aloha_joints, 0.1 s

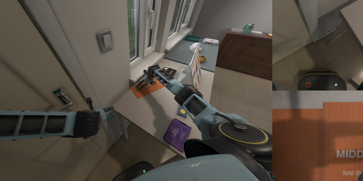R joints 54 35 -42 49 53 -68 87, 654 -380 2, 34 3 -94, 9 -100 0, 112, tips 19 -93 114, 19 95 113, -19 95 112, -19 -95 113. L joints 110 24 -116 130 -122 76 23, 424 44 132, 58 -1 -82, -1 -100 0, 112, tips 19 79 123, 19 -78 123, -19 -78 124, -19 78 124. Torso joints 652. Base. Head -25 46. Camera 127 -35 574, 63 -29 -72, -42 -91 0
[1.918, 0.418, -2.017, 2.266, -2.134, 1.322, 0.397, 1.00, 0.019, 0.079, 0.123, 0.019, -0.078, 0.123, -0.019, -0.078, 0.124, -0.019, 0.078, 0.124, 0.939, 0.604, -0.727, 0.856, 0.926, -1.190, 1.522, 1.00, 0.019, -0.093, 0.114, 0.019, 0.095, 0.113, -0.019, 0.095, 0.112, -0.019, -0.095, 0.113, 0.652, 0.000, 0.000, 0.000, -0.435, 0.798]

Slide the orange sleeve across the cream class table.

[1.917, 0.417, -2.017, 2.263, -2.133, 1.321, 0.395, 1.00, 0.019, 0.079, 0.123, 0.019, -0.078, 0.123, -0.019, -0.078, 0.124, -0.019, 0.078, 0.124, 0.891, 0.631, -0.726, 0.943, 0.914, -1.193, 1.586, 1.00, 0.019, -0.094, 0.113, 0.019, 0.094, 0.113, -0.019, 0.095, 0.113, -0.019, -0.094, 0.113, 0.652, 0.000, 0.000, 0.000, -0.434, 0.798]
